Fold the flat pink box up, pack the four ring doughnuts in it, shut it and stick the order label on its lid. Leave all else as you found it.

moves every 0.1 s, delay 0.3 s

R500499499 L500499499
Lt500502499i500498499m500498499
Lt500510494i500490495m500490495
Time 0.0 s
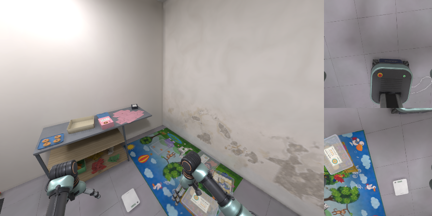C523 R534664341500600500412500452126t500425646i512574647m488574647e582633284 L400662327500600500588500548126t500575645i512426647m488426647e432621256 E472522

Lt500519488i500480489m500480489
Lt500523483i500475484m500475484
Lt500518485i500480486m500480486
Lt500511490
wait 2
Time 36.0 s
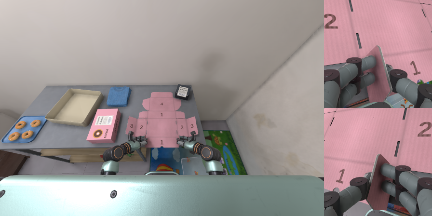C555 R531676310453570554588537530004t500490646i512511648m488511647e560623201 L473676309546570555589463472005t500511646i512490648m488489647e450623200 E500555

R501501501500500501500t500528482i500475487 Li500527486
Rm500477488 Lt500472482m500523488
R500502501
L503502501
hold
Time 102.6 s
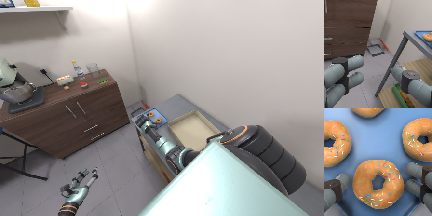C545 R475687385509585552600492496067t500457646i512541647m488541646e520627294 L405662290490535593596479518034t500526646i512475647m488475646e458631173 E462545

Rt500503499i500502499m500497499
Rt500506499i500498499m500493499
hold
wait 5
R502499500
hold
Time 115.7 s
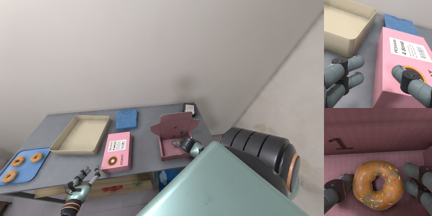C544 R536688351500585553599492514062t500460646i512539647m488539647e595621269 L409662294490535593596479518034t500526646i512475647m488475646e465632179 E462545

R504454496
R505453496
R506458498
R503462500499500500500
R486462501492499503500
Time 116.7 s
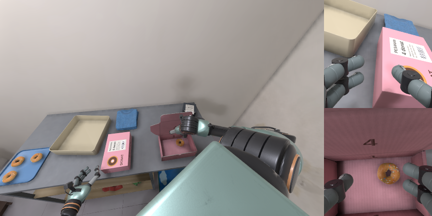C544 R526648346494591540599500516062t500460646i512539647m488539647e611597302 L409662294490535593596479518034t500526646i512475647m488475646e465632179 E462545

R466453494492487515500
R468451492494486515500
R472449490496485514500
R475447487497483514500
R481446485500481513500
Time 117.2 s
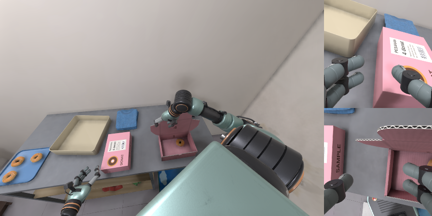C544 R502623343466592519591527531062t500460646i512539647m488539647e597603317 L409662294490535593596479518034t500526646i512475647m488475646e465632179 E462545

R486445482502480512500
R492445479505478510500
R498447477507478508500
R503467485506485505500
hold
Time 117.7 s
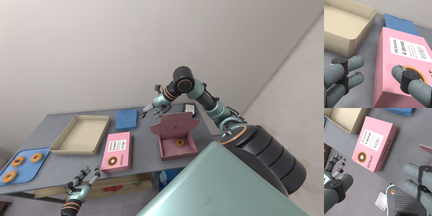C544 R486594334444583503569545556062t500460646i512539647m488539647e582602329 L409662294490535593596479518034t500526646i512475647m488475646e465632179 E462545

hold
R511504503499500501500
hold
hold
B500500501
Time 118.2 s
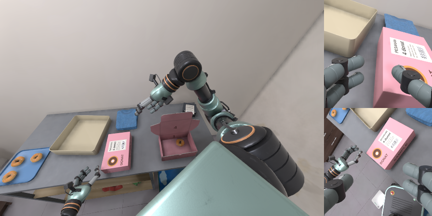C544 R484582328439579498555544570062t500460646i512539647m488539647e572600336 L409662294490535593596479518034t500526646i512475647m488475646e465632179 E462545

B500499507
B499498518
B499497532
B499496544
R509503501 L502500500 B499495556
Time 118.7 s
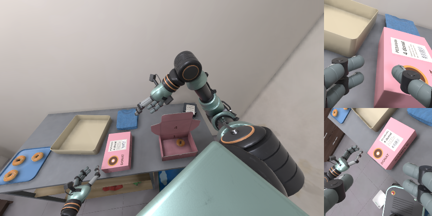C544 R484582328439579497555545570062t500460646i512539647m488539647e574599336 L409662294490535593596479518034t500526646i512475647m488475646e465632179 E462545

B498492567
B497490576
B497490579
R510498493502500501500 B498493580
B498494578
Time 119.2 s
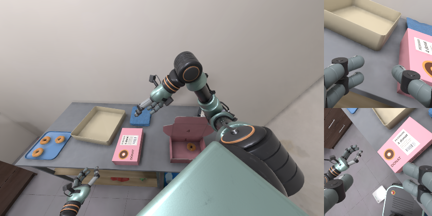C545 R484583325439579496555546570062t500460646i512539647m488539647e574600329 L409663290490536593596479518034t500526646i512475647m488475646e463632173 E462545

R505501504 B499494577
R505502505 B499493570
B500494564
B499494555
B498495541
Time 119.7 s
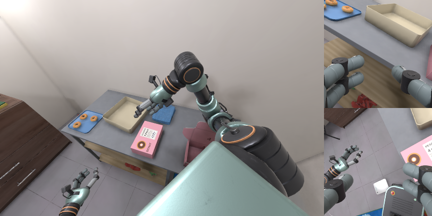C545 R484582324439579498555545571062t500460646i512539647m488539647e572601331 L409662290490535593596479518034t500526646i512475647m488475646e463632173 E462545

B498496529
R506497493 B499499516
B501499510
R503498498 B503496516
R503499501500500501500 B507489532
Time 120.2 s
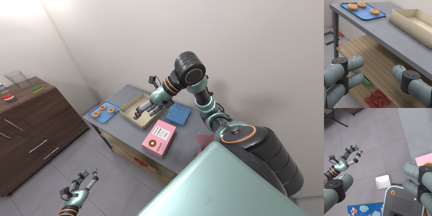C546 R484582320439579497555545570062t500460646i512539647m488539647e566601327 L408662286490535593596479518034t500526646i512475647m488475646e463630165 E462545

R503500503 B511483549
R505500503 B513479560
B515477569
B515477571
B515477571
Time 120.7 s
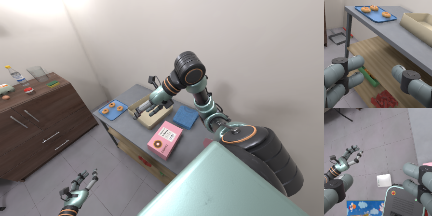C546 R483581320438579497555545570062t500460646i512539647m488539647e566601326 L408661286490535593596479518034t500526646i512475647m488475646e461630165 E462545

B513479564
B510483552
B507488537
B504493522
B505498508
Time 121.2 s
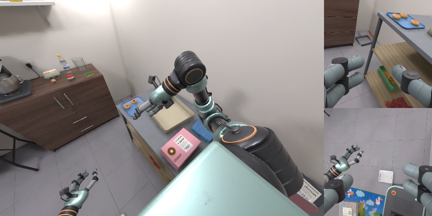C546 R483581319438579497555545570062t500460646i512539647m488539647e565601326 L409661286490535593596479518034t500526646i512475647m488475646e462630164 E462545

R503499499 B512500500
B525501498
B539500499
B550500500
R500502505 B557500500
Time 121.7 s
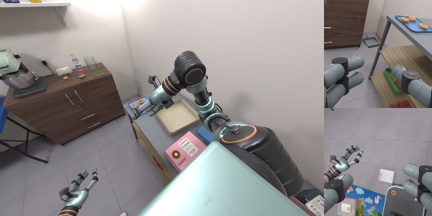C545 R483581320438578498554545571062t500460646i512539647m488539647e563601329 L408661286490535593596479518034t500526646i512475647m488475646e463630165 E462545

B561501500
B560501500
B556500500
B550500500
B538500500
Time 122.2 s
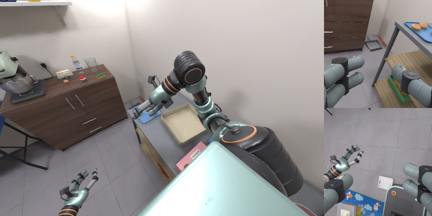C546 R483581320438579497555546570062t500460646i512539647m488539647e565602325 L409662286490535593596479518034t500526646i512475647m488475646e465630162 E462545

B528500500
R506498498 B514500500
hold
hold
R496502504
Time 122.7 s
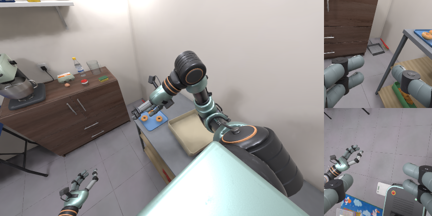C546 R483581320438579497555545570062t500460646i512539647m488539647e563601328 L408661286490535593596479518034t500526646i512475647m488475646e463630164 E462545

R497502502
R500501499
R501500496
hold
hold
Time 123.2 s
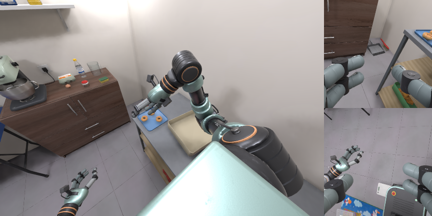C545 R481581323438578497554546570062t500460646i512539647m488539647e557603330 L406662288490535593596479518034t500526646i512475647m488475646e459631169 E462545

hold
hold
R493506521497509501500t500496500i500504500m500504500
R485513544494517502500
R483521557493522501500
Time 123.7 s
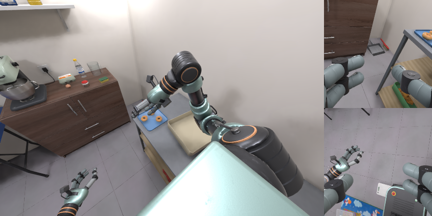C545 R481581322438578497555546570062t500460646i512539647m488539647e556604330 L406662288490535593596479518034t500526646i512475647m488475646e459631169 E462545

R486525556494522500500
R490529555495523500500
R493533553496523499500
R497536550497522497500
R499539549498522496500
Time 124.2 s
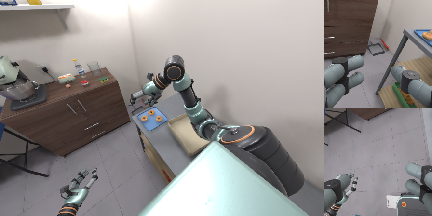C545 R474590346438578508572552546069t500456646i512542647m488543647e552610325 L406662288490535593596479518034t500526646i512475647m488475646e460631169 E462545

R502542547499521495500
R505544543500521493500
R509547539501520492500
R511549537502519490500
R513552534503518489500
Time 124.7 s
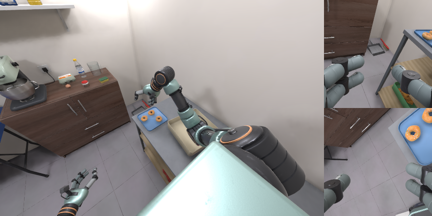C545 R473610373449582525586549513069t500456646i512542647m488543647e548616319 L406662288490535593596479518034t500526646i512475647m488475646e460631169 E462545

R515553530503516487500
R517556525504514485500
R519557521505512483500
R520558515505509481500
R520559510505506480500
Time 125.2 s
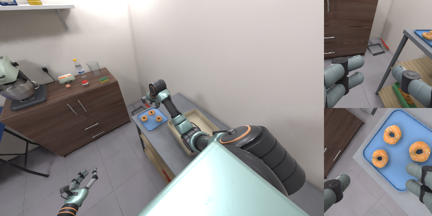C545 R480636392476589540594532486069t500456646i512542647m488543647e540620313 L406662288490535593596479518034t500526646i512475647m488475646e460631169 E462545

R520560505505502478500
R519557500504499478500
R512537498503498485500
R504513498
R501501498
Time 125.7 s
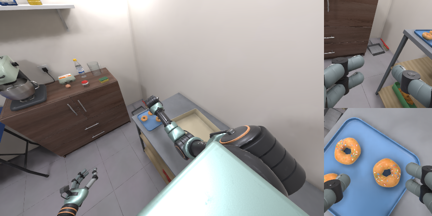C545 R491667399512587548597499477069t500456646i512542647m488543647e532624306 L406661288490535593596479518034t500526646i512475647m488475646e460631169 E462545

hold
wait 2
R500498498
R500497497
hold
hold
